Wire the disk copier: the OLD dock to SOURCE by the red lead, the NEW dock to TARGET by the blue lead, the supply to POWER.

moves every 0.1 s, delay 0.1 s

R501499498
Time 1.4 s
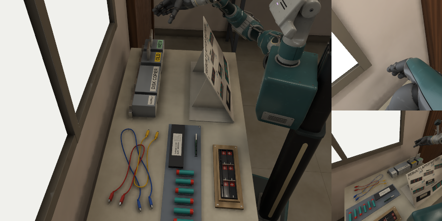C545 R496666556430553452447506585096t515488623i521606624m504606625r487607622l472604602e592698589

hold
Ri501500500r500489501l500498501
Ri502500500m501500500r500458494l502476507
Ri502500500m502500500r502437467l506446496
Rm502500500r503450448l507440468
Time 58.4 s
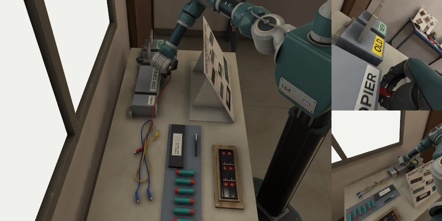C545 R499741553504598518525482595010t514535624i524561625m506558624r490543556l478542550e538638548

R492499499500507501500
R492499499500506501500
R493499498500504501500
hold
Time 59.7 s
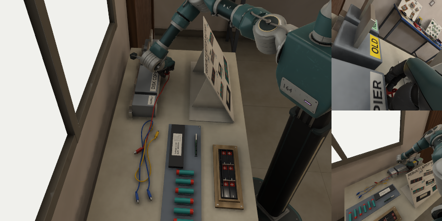C545 R496741553508598517544481588008t507538622i524560625m506562626r490543556l478542550e533641545

R498500498500487501500
R502500498500484501500
R505499499500485501500
R505499499499489501500
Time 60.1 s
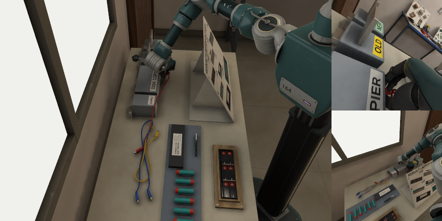C545 R497741553504598518529482594009t512537623i524562625m506561625r490543556l478542550e537638547

R505499499500493500500
R504500499500496500500t504515494i498489497m500491496
Rt503512496i498491498m500493497
R503499499t502514495i498490497m499493497
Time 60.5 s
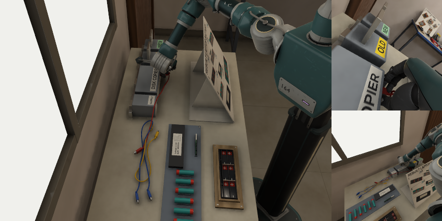C545 R497741553502598518521482596009t514536624i524562626m506559625r490543556l478542550e538637548

Rt502516494i498489496m499492496
Rt502519493i498488496m499491496
R501499499t502520493i498487496
hold
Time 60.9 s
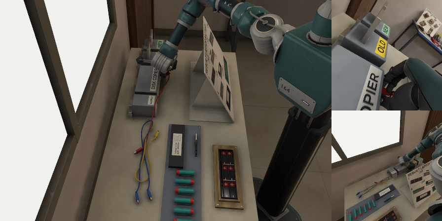C545 R498741553502598518521482596009t515536624i524561626m506558625r490543556l478542550e538637548

R502499500m500491496
hold
R501499500
R501499499
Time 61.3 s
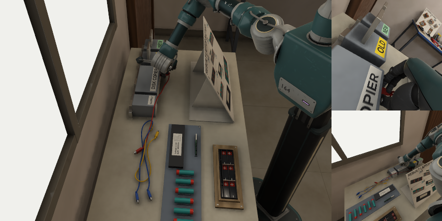C545 R498741553502598518521482596009t515536624i524561626m507558625r490543556l478542550e539637548

hold
hold
Rt502521492m499490496
Rt502517493i498489496m499492496r500499501l500500501
Rt501506498i499496498m499499499r500500503l501499503
